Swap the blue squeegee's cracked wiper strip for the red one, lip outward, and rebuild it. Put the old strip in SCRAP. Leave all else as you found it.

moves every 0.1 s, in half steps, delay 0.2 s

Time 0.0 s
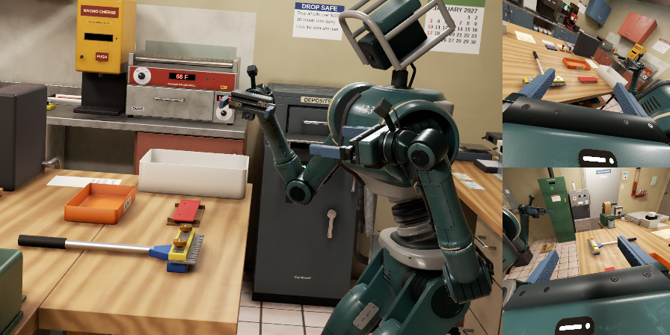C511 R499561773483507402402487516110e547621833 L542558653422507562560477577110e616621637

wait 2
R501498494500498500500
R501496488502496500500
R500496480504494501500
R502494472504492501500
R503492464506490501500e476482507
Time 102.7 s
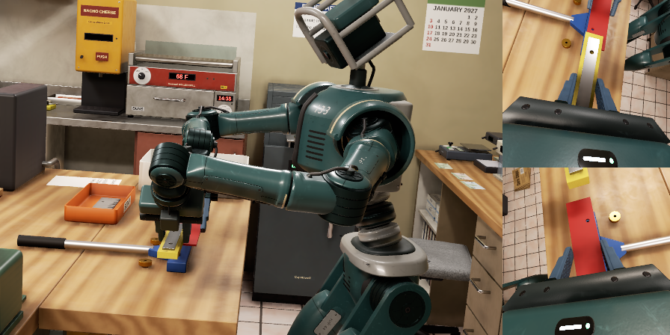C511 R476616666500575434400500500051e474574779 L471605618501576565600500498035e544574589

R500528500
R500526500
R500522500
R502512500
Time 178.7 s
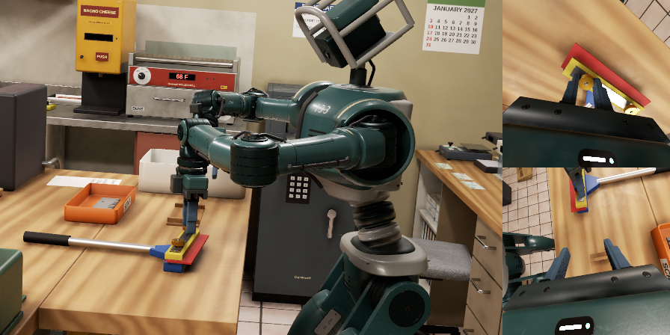C511 R476599734500575434400500500064e506565839 L474619683500600500519500402026e505566615

L500500498500568500500
L500500498500546500500
L500500500500532500500
L502500502500520500500
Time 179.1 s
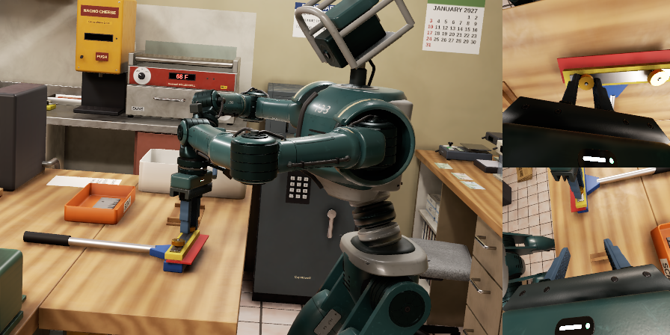C511 R476599734500575434400500500064e506565839 L474619683500600500455500411026e506564615

hold
L500500500
hold
hold
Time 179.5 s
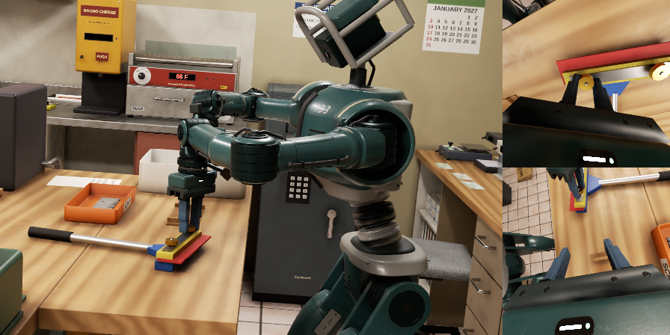C511 R476599734500575434400500500064e506565839 L474619683500600500441500419026e506564615

hold
L500500500500502500518
hold
hold
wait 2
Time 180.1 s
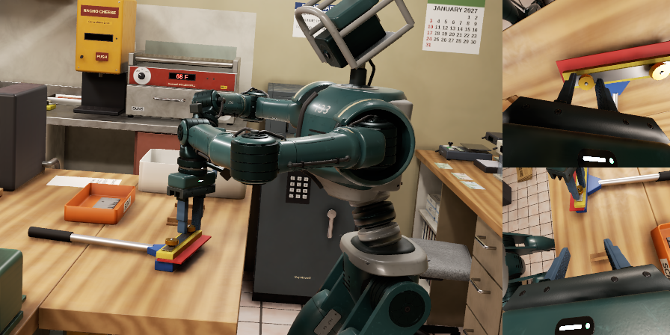C511 R476599734500575434400500500064e506565839 L474619683500600500441500419041e506564615

hold
L500488500500494500500
L500472500500486500500
L499446496500470502500
L501430486503456505500
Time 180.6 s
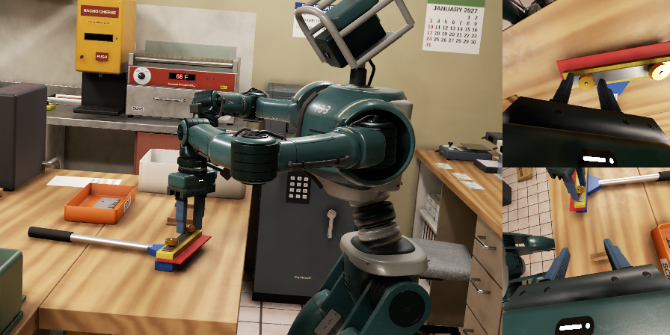C511 R476599734500575434400500500064e506565839 L474618683500600500442500418044e505564615

L501434467508444512500
L499448449512434519500
L499464438516430522500
L499472434520430523500
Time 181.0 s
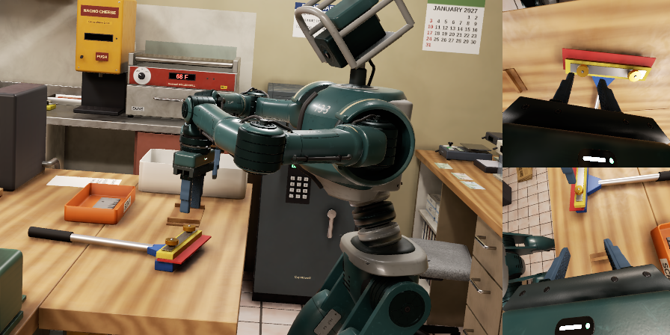C511 R476599734500575434400500500064e506565839 L474605680495600502470501404044e509558611

L499476434524434521500
L498478432528434522500
L500476431532434521500e603502448
L500476433535438520500
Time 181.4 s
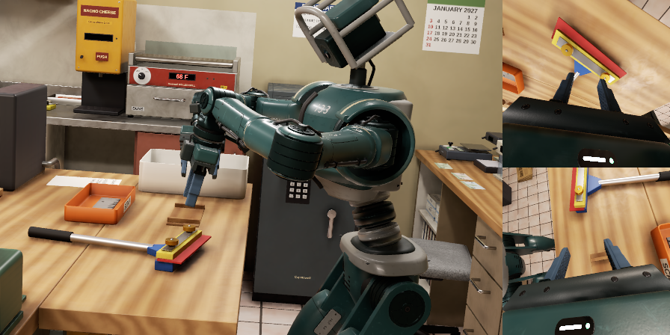C511 R476599734500575434400500500064e506565839 L474598666475596510521515403044e525558597

L501478437536444516500
L499480445534450513500
L498484461525464509500
L499490475515478505500
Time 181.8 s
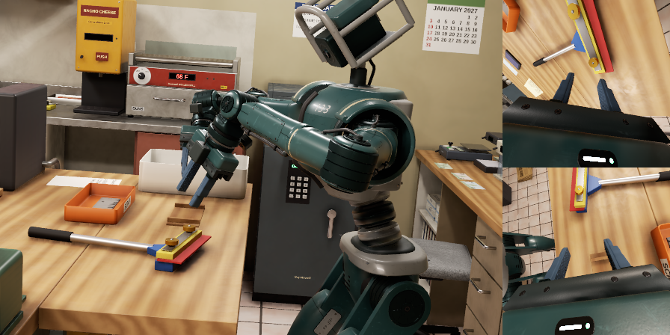C511 R476599734500575434400500500064e506565839 L474593651455588517558543430044e548559587

L500496490
L501500496502498500500
L500500500
hold
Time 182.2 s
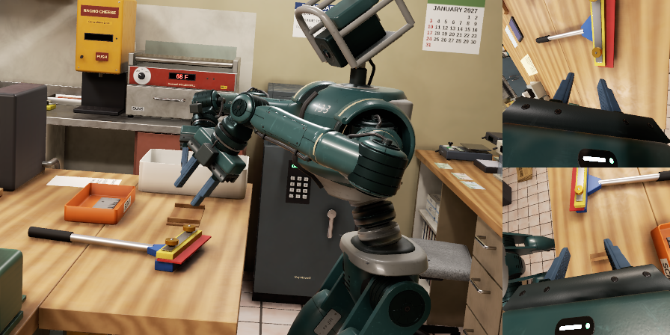C511 R476599734500575434400500500064e506565839 L474590645447583519567554449044e557560585

hold
hold
hold
hold
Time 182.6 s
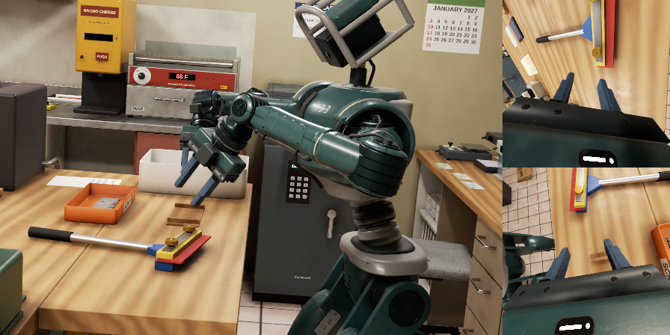C511 R476599734500575434400500500064e506565839 L474590645447583519567554449044e557560585

hold
hold
hold
hold
